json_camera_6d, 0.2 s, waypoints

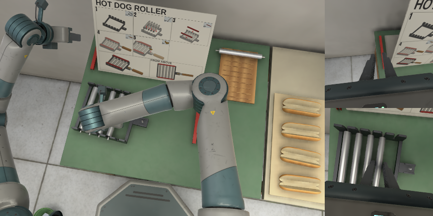R -176 27 1073, 9 -1 100, 97 24 -8, 26. L -319 -253 1019, 22 -17 96, 97 9 -21, 23. Base. Camera 1911, -1 -30 -96
{"right": {"position": [-0.176, 0.027, 1.073], "rotation": [0.238, -0.971, -0.035, 0.968, 0.240, -0.079], "gripper": 0.026}, "left": {"position": [-0.319, -0.253, 1.019], "rotation": [0.048, -0.982, -0.185, 0.974, 0.088, -0.210], "gripper": 0.023}, "base": [0.000, 0.000, 0.000]}

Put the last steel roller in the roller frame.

{"right": {"position": [-0.175, 0.022, 1.058], "rotation": [0.234, -0.972, -0.034, 0.969, 0.236, -0.079], "gripper": 0.026}, "left": {"position": [-0.319, -0.253, 1.019], "rotation": [0.049, -0.982, -0.185, 0.974, 0.088, -0.210], "gripper": 0.023}, "base": [0.000, 0.000, 0.000]}
